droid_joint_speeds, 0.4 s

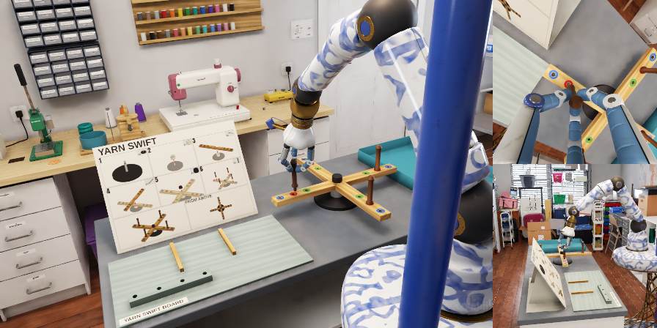R joints -27 26 -14 103 11 36 78, 564 146 155, 27 8 -96, 33 -94 2, 9, tips 0 -13 146, 11 6 145, -10 6 145. Torso joints 579. Base. Camera -421 426 641, 90 -13 -42, -18 -98 -8

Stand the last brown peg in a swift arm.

[0.02, 0.01, 0.03, 0.04, 0.05, -0.08, -0.03, 1.00, 0.000, 0.000, 0.000, 0.000, 0.000, 0.000, -0.003, -0.003, 0.002, 0.000, 0.000, 0.000, 0.000]
